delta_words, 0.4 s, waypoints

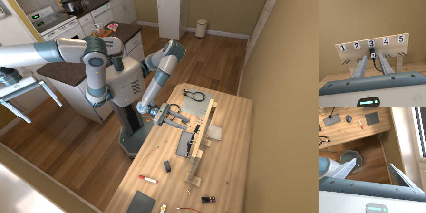R -574 504 404, 13 98 -16, -76 0 -65, 128. L 98 669 408, 89 10 -43, -44 1 -90, 44. Base. Camera 1072, -5 78 62, 100 7 0

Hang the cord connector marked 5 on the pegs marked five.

R right 1 away 1 tipaway 0 L left 31 up 7 away 14 tipaway 0 B499500500
